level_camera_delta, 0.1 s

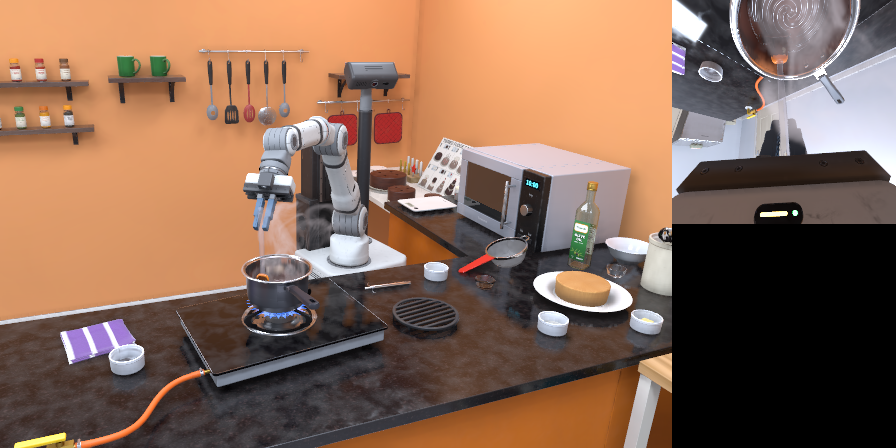R -163 425 1209, -14 72 -68, 98 0 -20, 11. Base. Camera 740, 1 33 94, 100 -2 0

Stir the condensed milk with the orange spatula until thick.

R529499483499500500489 B500500500
